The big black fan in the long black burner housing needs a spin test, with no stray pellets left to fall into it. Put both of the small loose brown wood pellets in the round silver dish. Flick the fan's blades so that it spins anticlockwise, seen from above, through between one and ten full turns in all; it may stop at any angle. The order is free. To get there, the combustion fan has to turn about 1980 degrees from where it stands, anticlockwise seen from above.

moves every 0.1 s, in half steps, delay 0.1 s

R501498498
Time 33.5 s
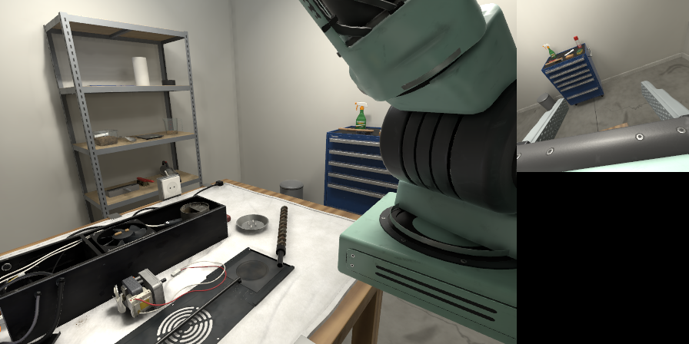C516 R576482406568530567568509427110e487447299

R490504498503502503500
R474512500509504510494
R452522501516508518500
R436532503523510523495
R422538504528512527500
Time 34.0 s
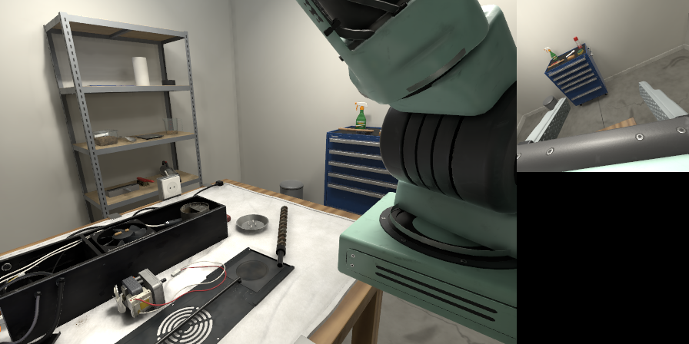C516 R568486407568531566563522425099e485451296

R418540504529512530496
R418540504528512532500
R417540506526512531496
R415540505526512531500
R418540504526512531496
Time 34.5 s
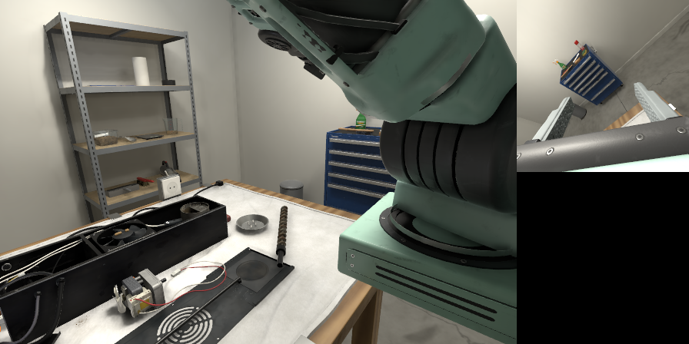C516 R548496408567532567546553428091e478461291

R418540504526514531500
R422540504521516533496
R425538503515518535500
R429538502513518536497
R428538502510518537500
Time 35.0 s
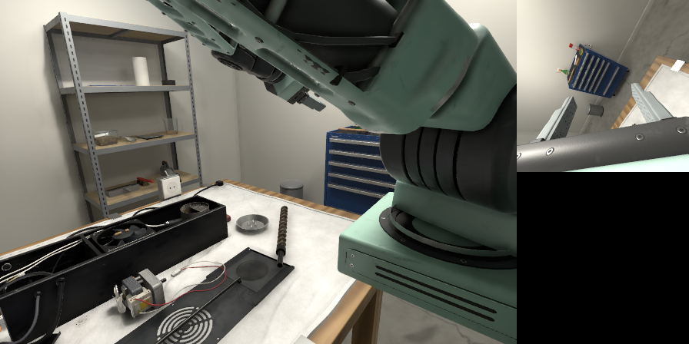C516 R529506409567539563519573435080e474467289

R428538502510518537496
R428538502509518539500
R428540502510520537497e489510515
R429538504510520537500e487512514
R427538503510518537496e489512515
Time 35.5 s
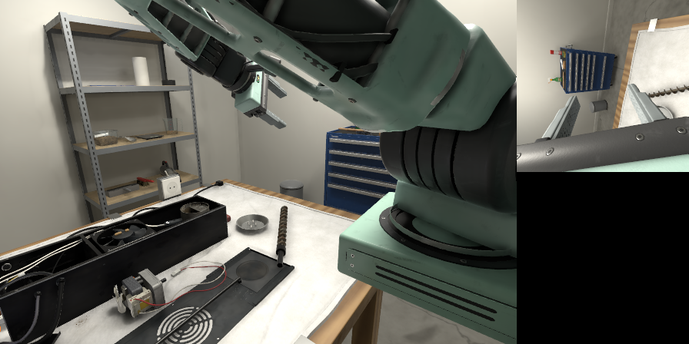C516 R511515410562554557485580441073e472469292

R428536502509518539500e492508514
R428536502509518539497e492508514
R432536501507522535500e491506522
R435536500501526533497e490504533
R437534499496528531500
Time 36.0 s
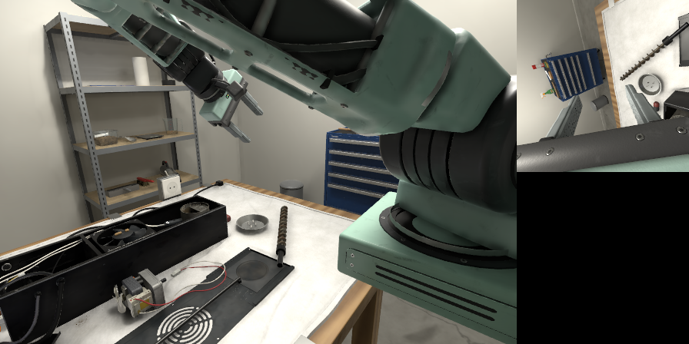C516 R494524410554568550452574452063e469471297

R440532498494530530497
R442532497492530529500
R441530496492530529497
R440530498492530529500
R440530498494530530497
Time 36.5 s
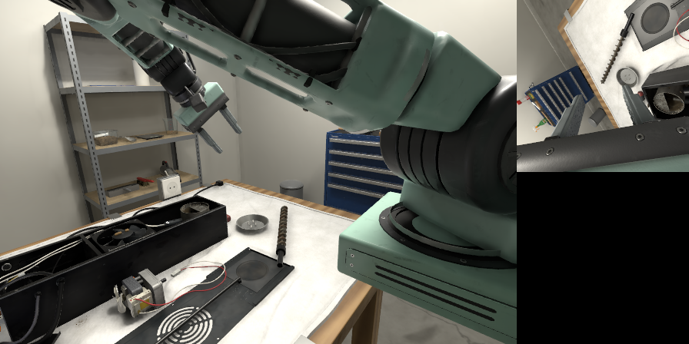C516 R479532410546582533426556463057e467472307

R440532498493530532500
R440530498493530532497e495506541
R438530497491530531500
R438530497492530529497
R437530499494530530500
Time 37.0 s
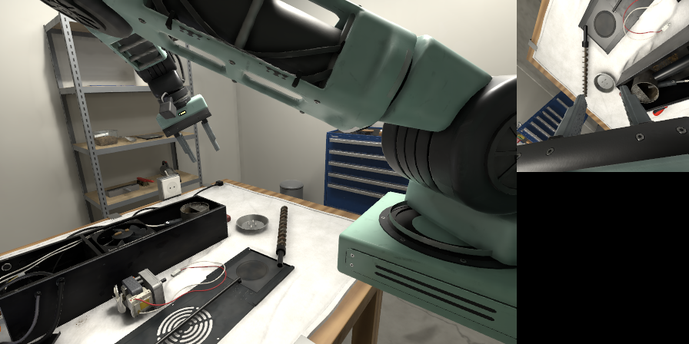C516 R466539410533593519409536480048e466473315

R437528499494532530500
R440526498490532528500
R443526495483532523495
R445524496479530519500
R446524494475530518500
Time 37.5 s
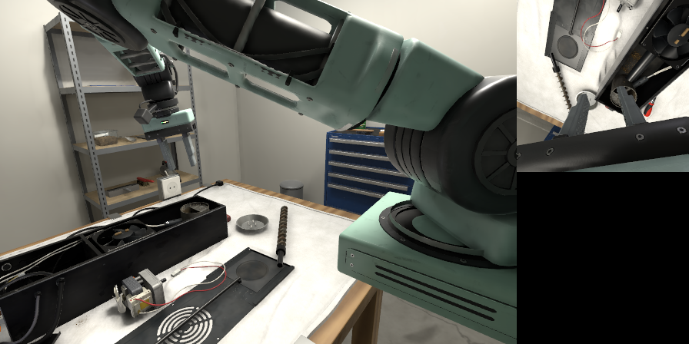C516 R451546409516599504401515503043e466474325

R446522494475530518500e503522560
R446524494474532519495e503524558
R445524496477532518500
R445522496477532518497
R445520496475530518500
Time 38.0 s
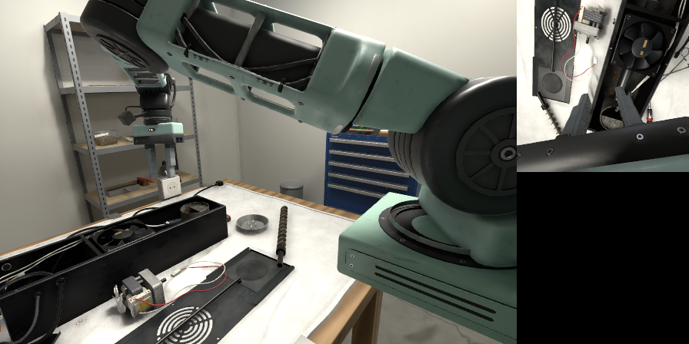C516 R436553409498598480404504529035e467480342

R445520496474530519500
R444520498475530518500
R442520497477532518495
R444520498477532518500
R444520498476532520500
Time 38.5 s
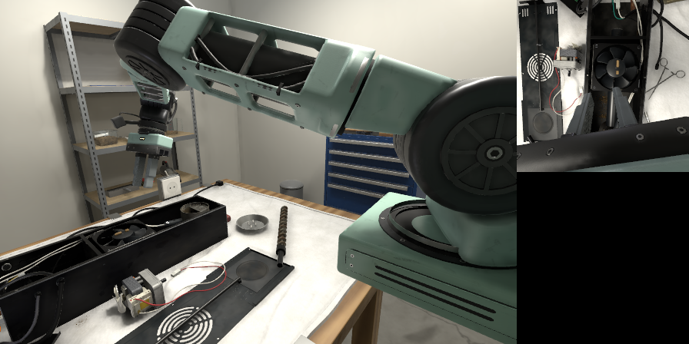C516 R423558408477590464414499552030e469485353

R444520498475532518500
R445524496475530518500e504534530
R446536488481524514500
R449554476490514509497
R460558472496508505500
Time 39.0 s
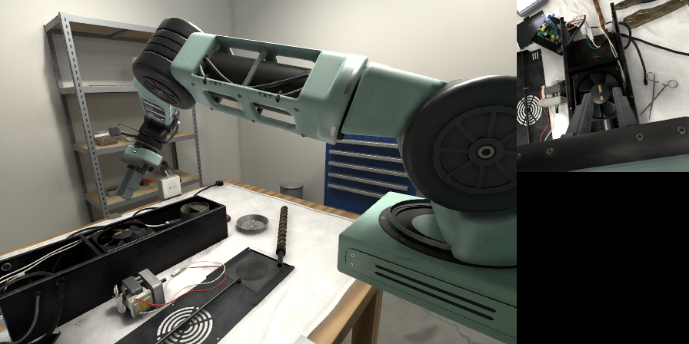C516 R409566406459580456427500569030e470493359

R472550473
R486528483
R494514489
hold
R501498498
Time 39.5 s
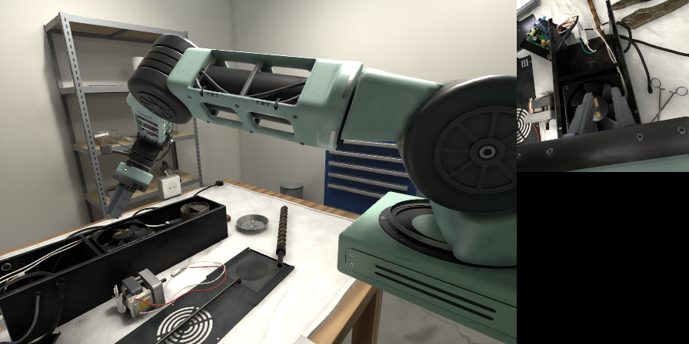C516 R406573403457579456428500570027e468497358

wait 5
R502496496
hold
R502496496
hold
hold
R509518489500496500495
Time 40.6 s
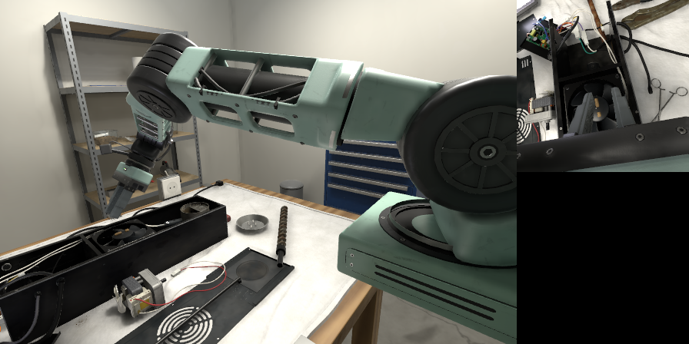C516 R406573403457579456428500570027e468497358

R515536480500492500492e491520490
R517546477500492500500
R512538481500494500500
R508530486
R504522491
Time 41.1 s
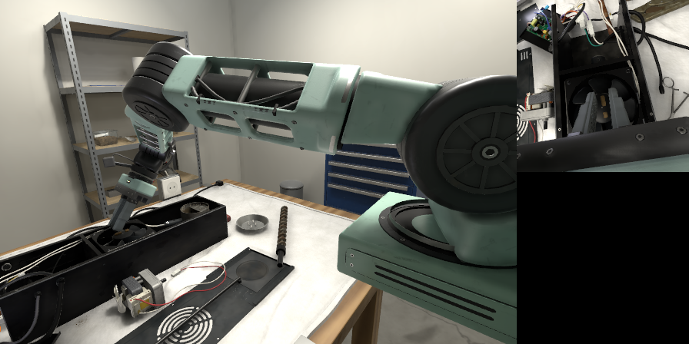C516 R408582399459579454425500566019e467501356

R500510496
hold
hold
R501498498500500500488
hold
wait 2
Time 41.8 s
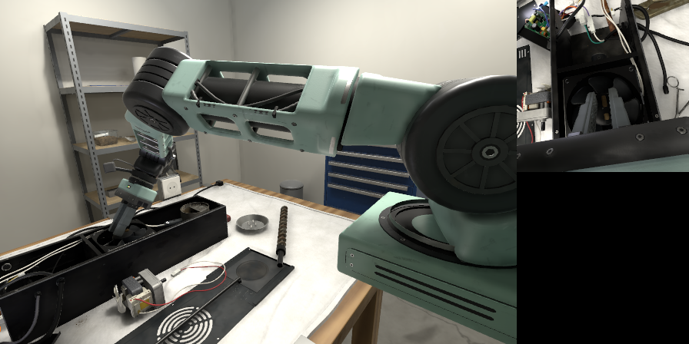C516 R408584399459579453425500566015e467502356

hold
R501498498502500501497
R503494499
R506478502
R509460508500500500506
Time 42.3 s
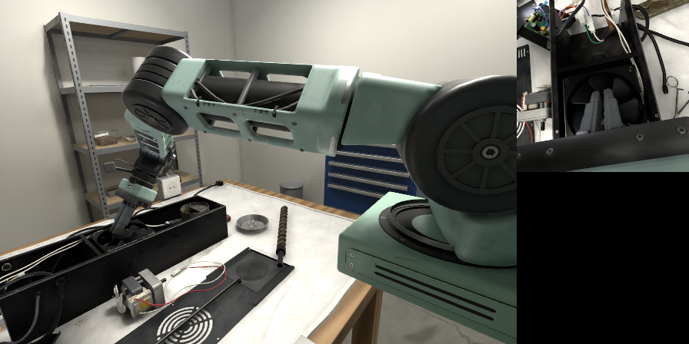C516 R409583399459579454425500566006e467500356

R511452509
R511458509
R507472505
hold
hold
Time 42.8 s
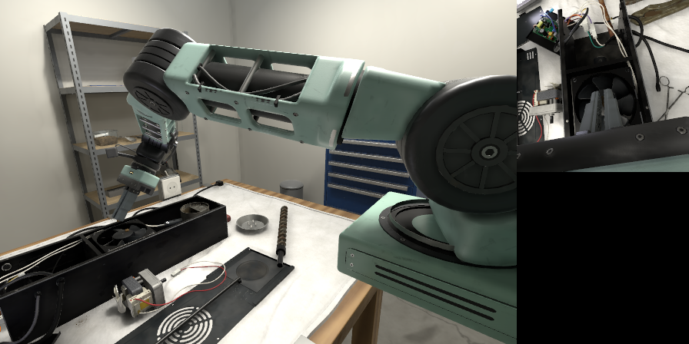C516 R410575401459579454425500566006e468495356

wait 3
R522498509500508500500e500494496
R547500522500516500500e502484494
R579498538500526500500e508470501
R595498547500532500500e514464508
R607500555500536500500e519464517
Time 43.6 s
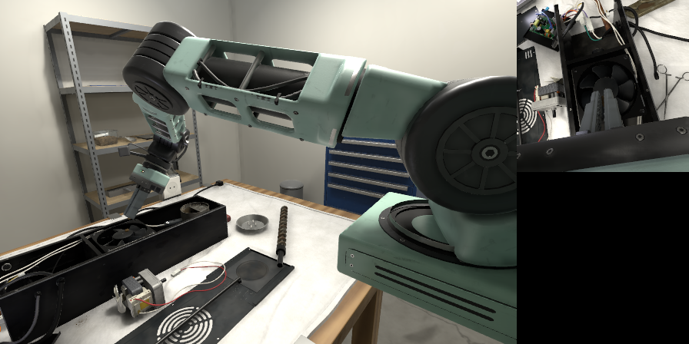C516 R418575405455579458431500573006e468493356

R610500558500538500500e521470522
R613500557500538500500e523474527
R611498556499538502500e526478531
R613500557499538502500e528484536
R612500559500538500500e531488539
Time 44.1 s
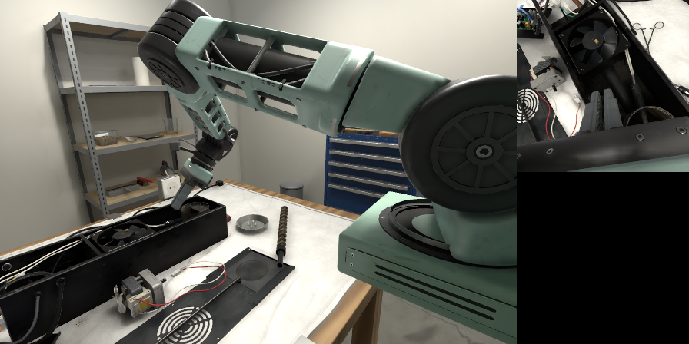C516 R446575420442578475460500592006e475484363

R610500558500538500500e531490539
R611500556500538500500e534492543
R613500557502538501500e537496546
R614500558502538501500e539498547
R611504556500538500500e539504547
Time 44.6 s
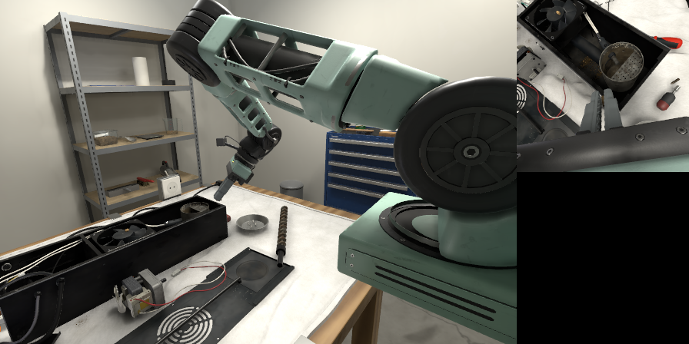C516 R473576435437578495491499600006e483483374

R605510554499538502500e541510550
R597532548500534500500e537526551
R584552543500530500500e533540549
R566576533500524500500e528556547
R554584526502520501500e525564543
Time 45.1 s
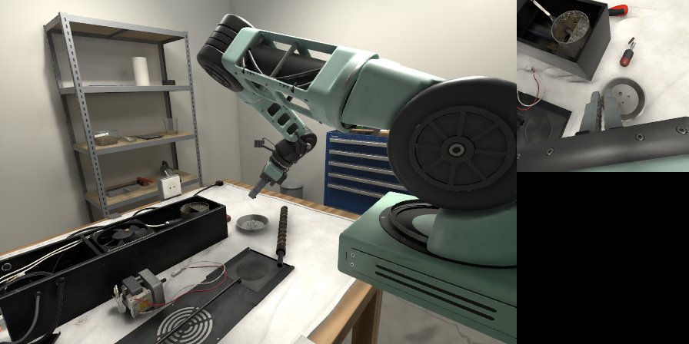C516 R496583447438577512518500598006e492490385

R539574517502516501500e520558535
R528552512500512500500
R514526504500506500500
hold
hold
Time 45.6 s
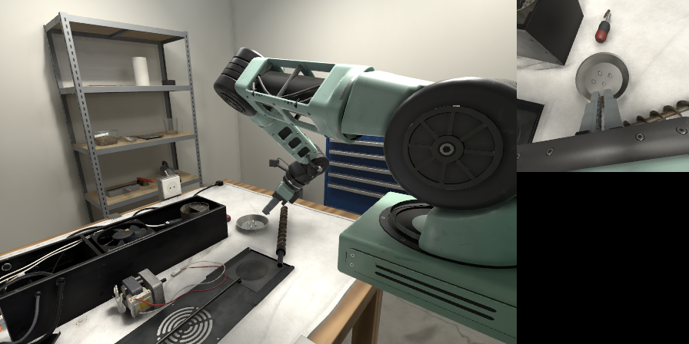C516 R503597451439577518528500596006e495498391

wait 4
R499496497
hold
hold
hold
R491510501
R481524503
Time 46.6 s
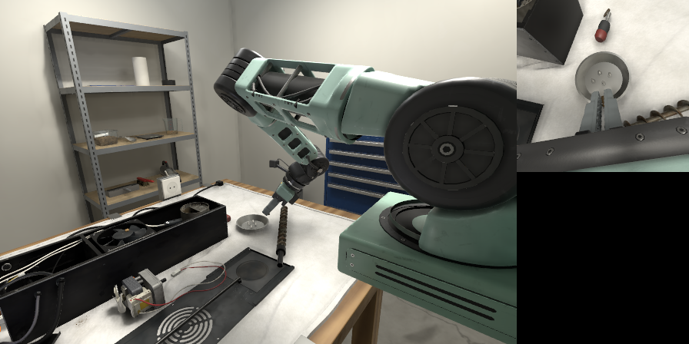C516 R502597451439577518528500596006e495498390

R473536506
R475536507502502501500
R481530505e494526499
R488522502e494526499
R492518499
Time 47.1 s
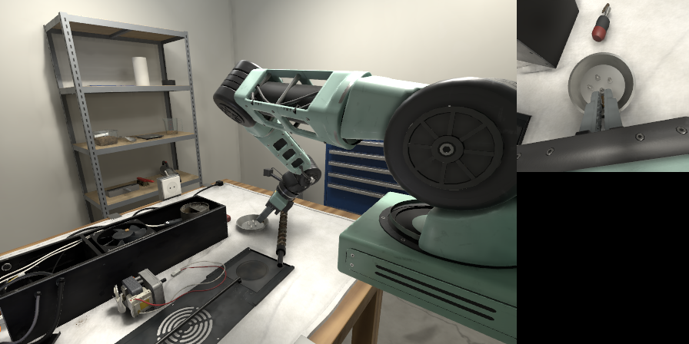C516 R497606453439577519529500596006e494505391

R496514500500500500510
R499508497500500500508
hold
hold
hold
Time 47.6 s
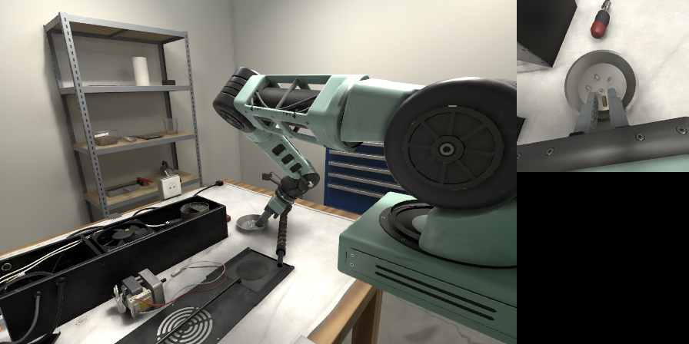C516 R497608453438577519529500596016e494506391

hold
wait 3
R501476498
R499450497
R490420493500496500500e489440480
R480404487500490500504e484432471
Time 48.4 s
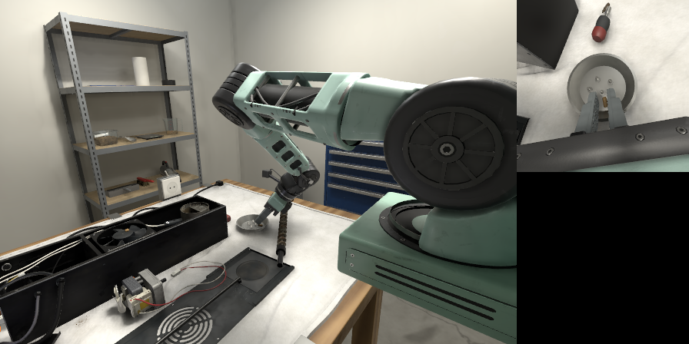C516 R496602453438577519529500596014e493500389

R467394479500486500500e481428463
R459396474500482500500e479430458
R446408468500478500500
R437422464500476500500
R423446456500470500500
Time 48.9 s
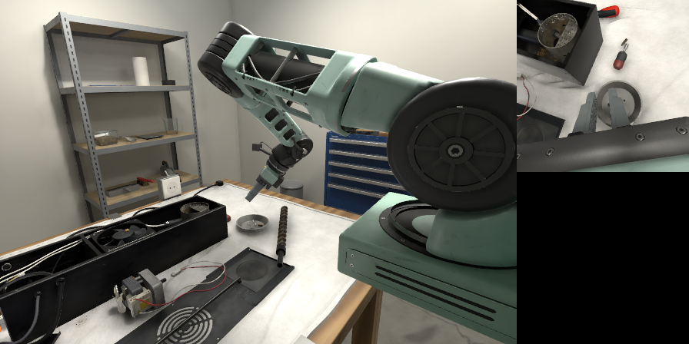C516 R487579448437577510515499599018e488485380

R415462450501464498500e470482459
R404480444501460498500e465496459
R400488440501460498500e464502458
R398494439498462499500e468504462
R398494439498462499500e468508462
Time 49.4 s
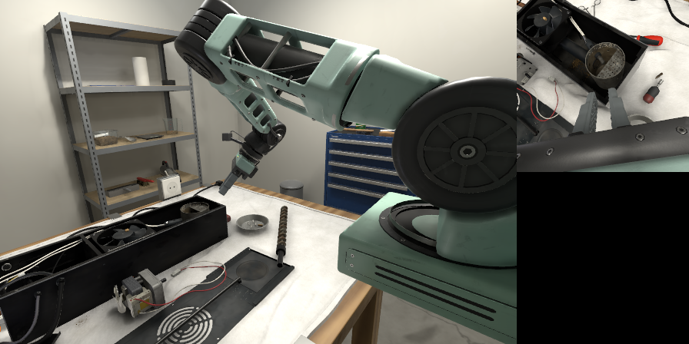C516 R465573435437578492485499599018e481482370

R397494441500460500500e471510466
R397492441500460500500e473512467
R399492441501460498500e474516469
R400494440501460498500e475520472
R400496440500460500500e477526477
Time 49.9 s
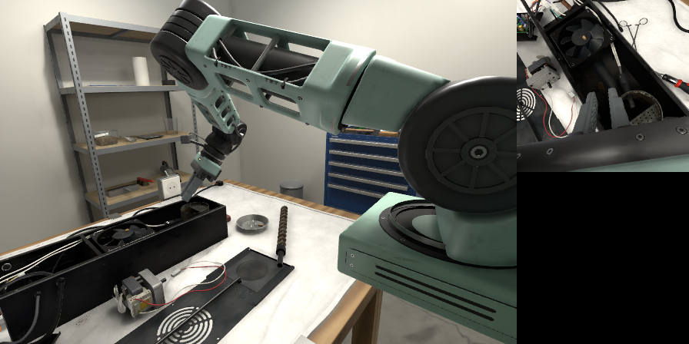C516 R443572423444578474457500590018e475485364

R402498440500462500500e479530482
R404506444500466500500e481536488
R414510448500470500500e483540493
R432512460500478500500
R455508474500484500500
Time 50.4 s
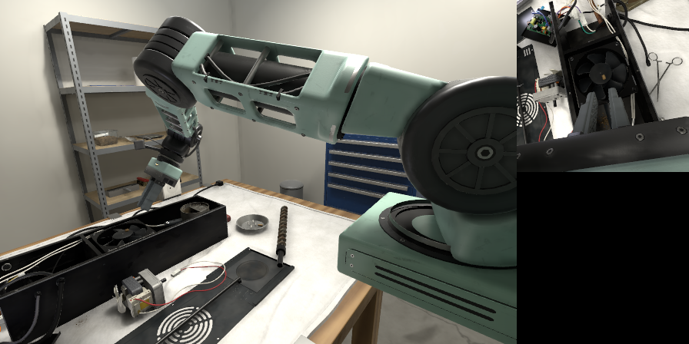C516 R418573409456579457431500572018e470494359

R478504486
hold
hold
hold
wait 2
R503498499
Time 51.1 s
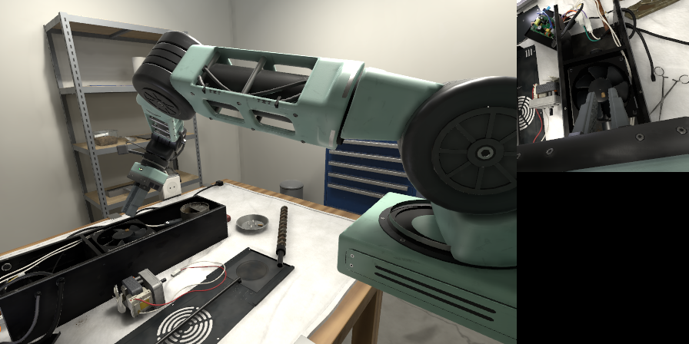C516 R414574406458579455427500569018e469496360

hold
R503498499
R503498499
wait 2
R496516489502500501500
R491532481
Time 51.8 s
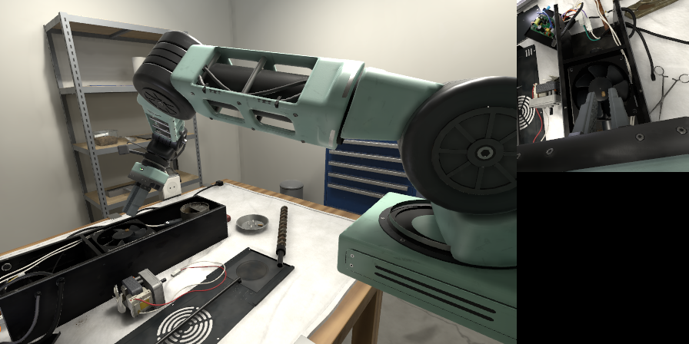C516 R414575406458579455427500569018e469496360

R488540477
R490534483
R494524489
R497518492
R500510496
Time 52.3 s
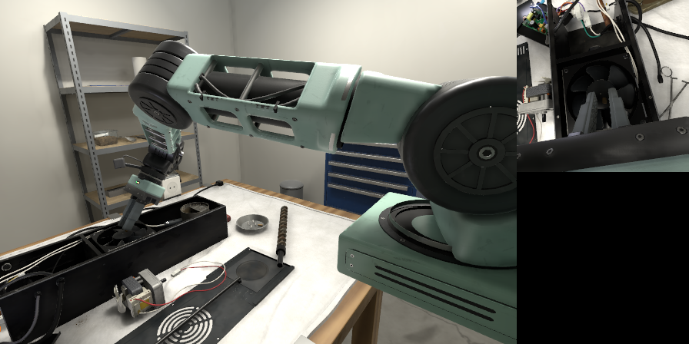C516 R412583403458579455427500569018e468500358

R499504497
hold
R501498498500500500488
hold
hold
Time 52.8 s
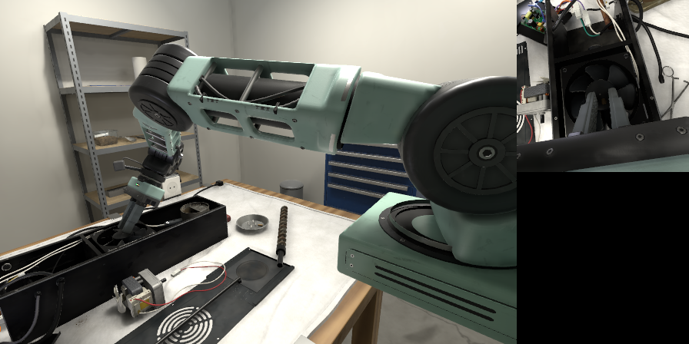C516 R412584403458579455427500569018e468500359

hold
hold
hold
R501494498
R506478502e500492496
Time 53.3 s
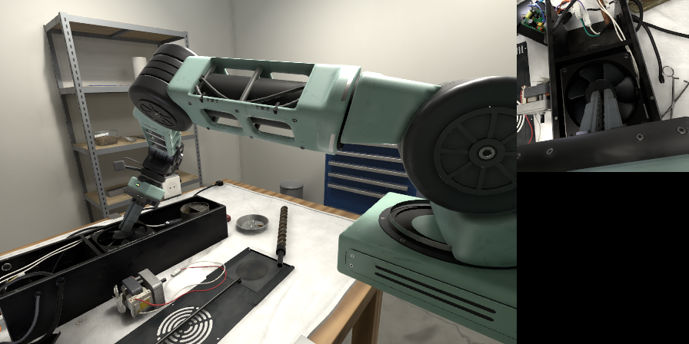C516 R412584403458579455427500569006e468500359

R509460508e502484496
R511452509
R509458508
R507472505
hold
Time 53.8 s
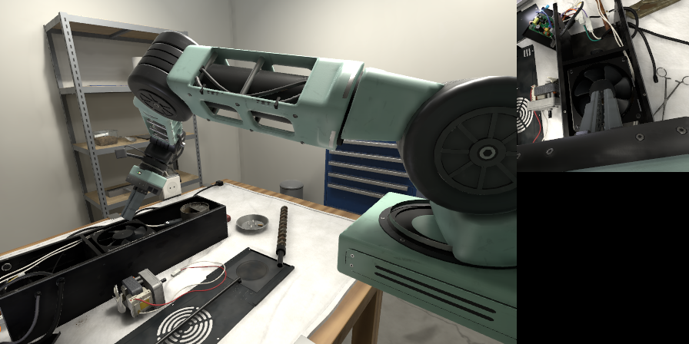C516 R414575405457579455427500569006e469495358

hold
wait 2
R522498509500508500500
R545498526500518500500
R574498545502530501500
R589498556502536501500e515468511
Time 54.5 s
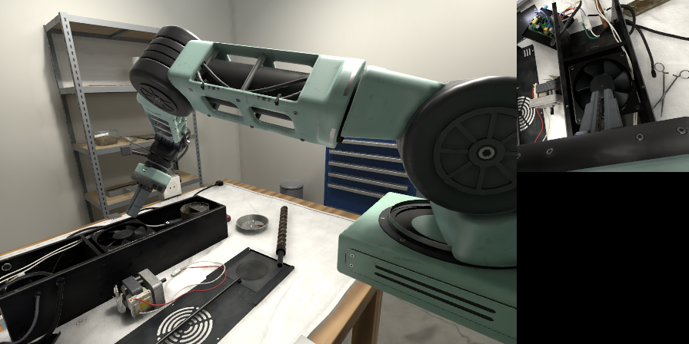C516 R419575408454579459433500574006e470492359

R603498564500542500500e519470517
R605500565499542502500e520480524
R607500565499542502500e525478528
R607500565499542502500e527484533
R607498565500542500500e530484537
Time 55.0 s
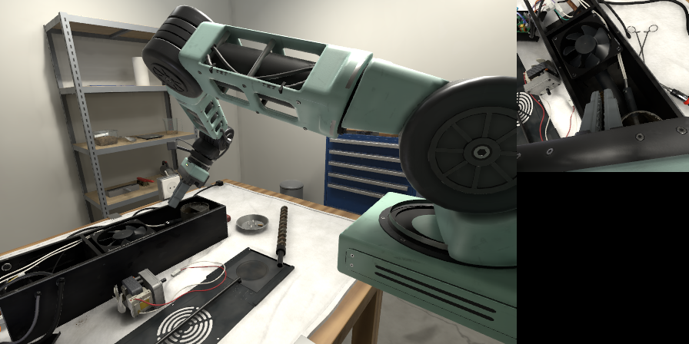C516 R443575424442578476461499592006e475486365

R606500567500542500500e532488538
R606498567502542501500e533492540
R607500565499542502500e535496541
R606504563499542502500e535500541
R602512561500542500500e534506543
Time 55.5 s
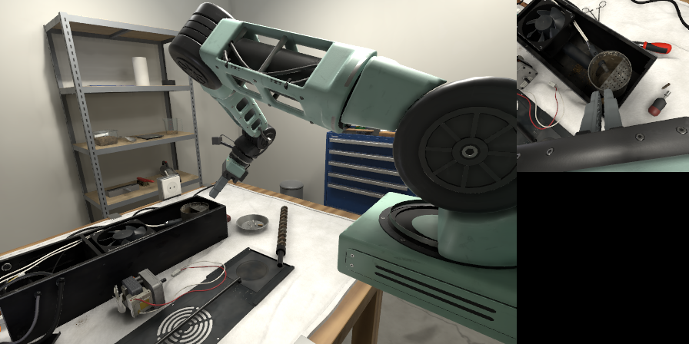C516 R468576440436577497495499600006e484484375

R590530554500538500500e529522543
R576550546502532501500e527536544
R561576535502526501500e521554542
R547584527500520500500e518560538
R533574519500514500500e513556530
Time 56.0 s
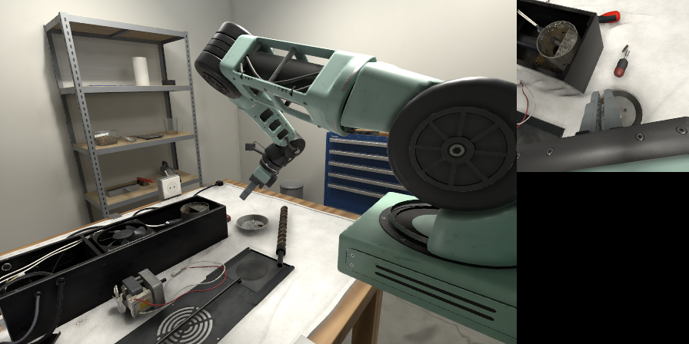C516 R487587452438577515522499597006e490493385

R523552512500510500500
R511526505502506501500
hold
hold
hold
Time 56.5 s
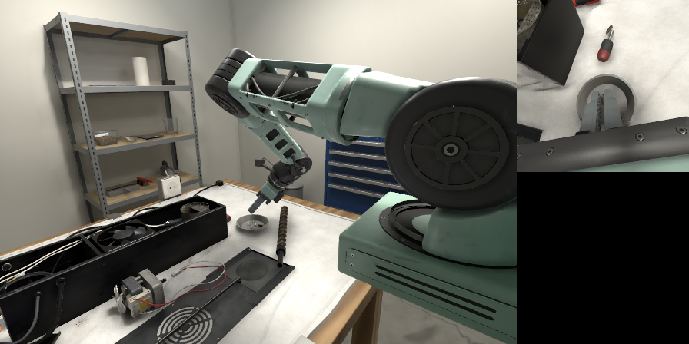C516 R491597455438577519529500596006e491499388

hold
hold
R500496496
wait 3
R489510500
R479524504
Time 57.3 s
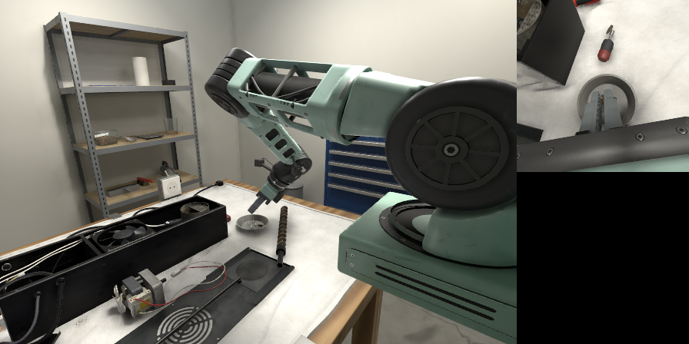C516 R490597455439577519529499596006e491499387

R471536507
R471536507500500500500
R478530506
R487524501e496526500
R493518501
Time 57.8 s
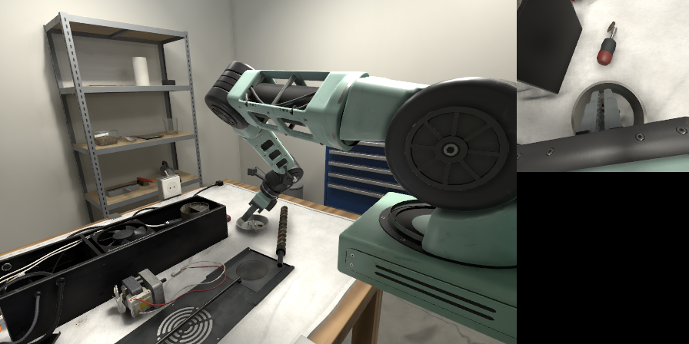C516 R485605456438577518528500596006e490504388

R494514498500500500508
R498508499
hold
R501498498
hold
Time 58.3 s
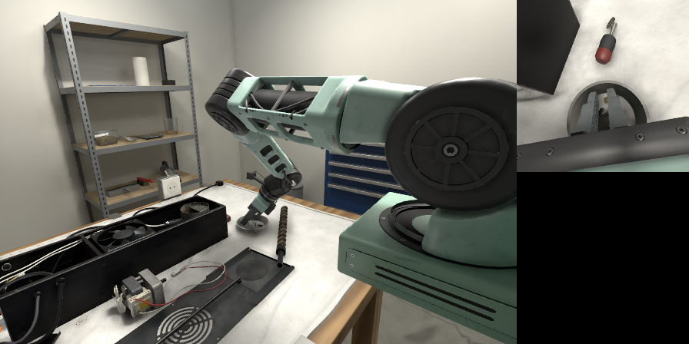C516 R484608457439577518528500596014e490507388

hold
hold
R501474498
R499448497
R491414492502496501500e489440480
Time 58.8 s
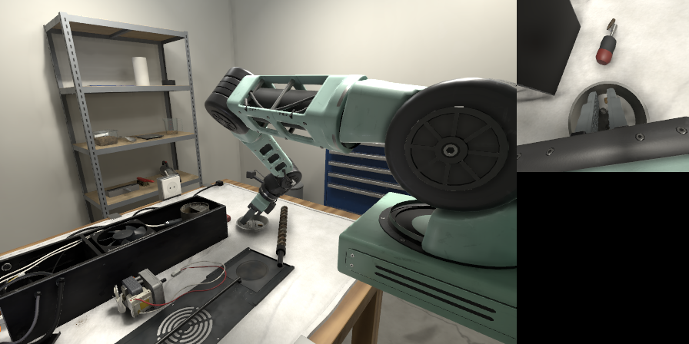C516 R484604457438577518528500596014e490504388

R480400485502490501486e484434471
R467390479504486500500e481428463
R461394474504482500500e484428461
R449408467504478500500e481440457
R439424461506474502500e482452460
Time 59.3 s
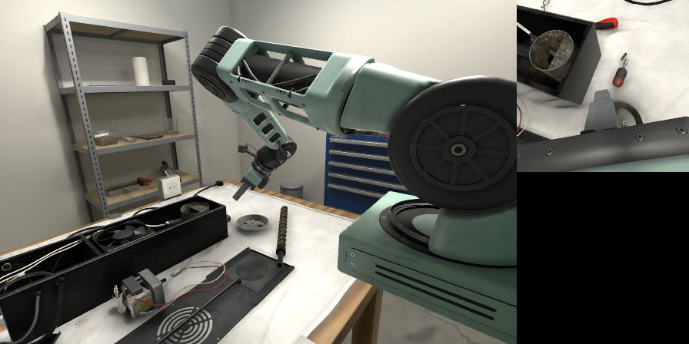C516 R476580452436576513517497598000e486488379

R427450453508468501500e478470460
R414470446510462502500e475484463
R406486440510458502500e471496461
R404494439510460502500e470502463
R402496438510460502500e470506463
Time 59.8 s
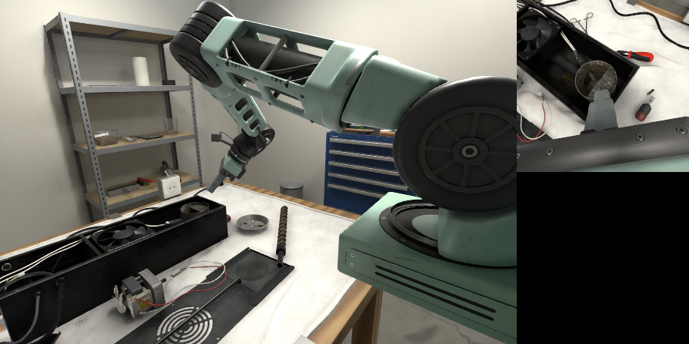C516 R456574440434575499487490599000e480484370

R402496438512460503500e470508463
R402496438512458503500e473512467
R405498437510458502500e475514467
R403498437510458502500e476516470
R404500439510460502500e476520470
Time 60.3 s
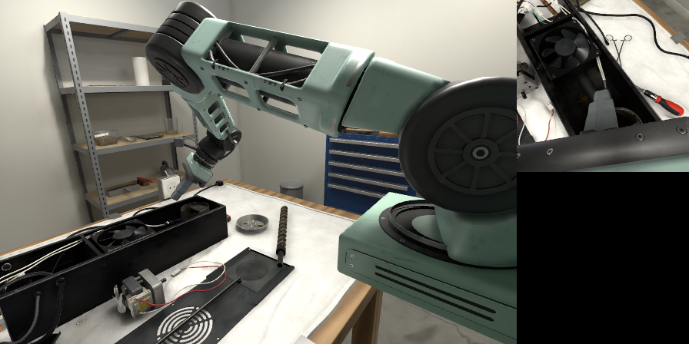C516 R433573426435574483455481587000e473486362

R408506441510464502500e476526475
R414512446510466502500e479530478
R432512456508474501500
R452510469506482502500
R475504483
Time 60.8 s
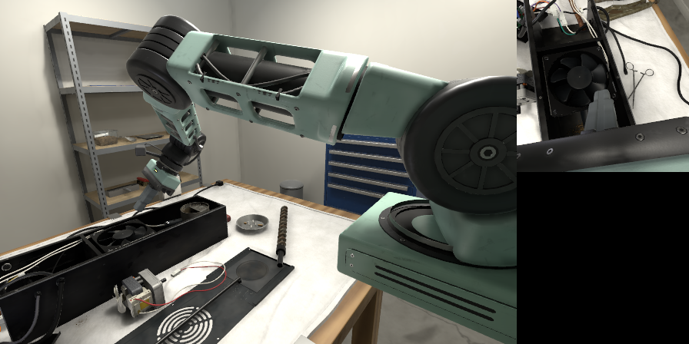C516 R414576414440575473435475572000e469492357

hold
R500498500500500500500
hold
R503498499
R500508496
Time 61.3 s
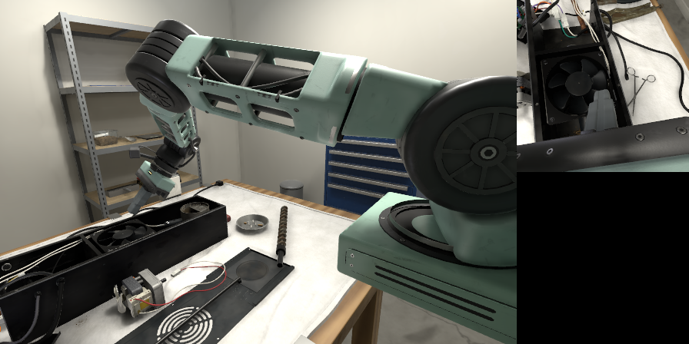C516 R413576414440575472435474571000e469493357

R496526494
R492540492
R491540490
R488532486e492526494
R488526486
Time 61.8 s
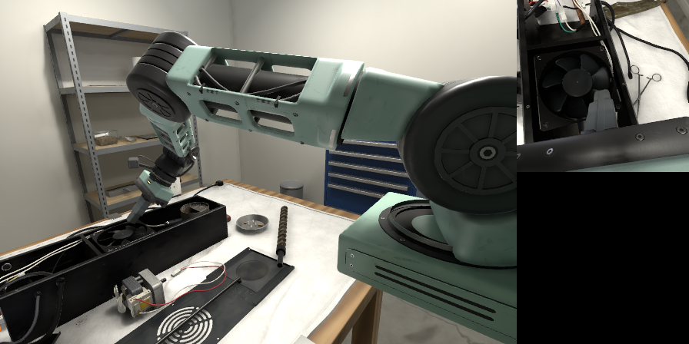C516 R411584412440575472435474571000e468497357

R491518490
R496508494
R454490454
R373464380e466484411
R341438347e463474388
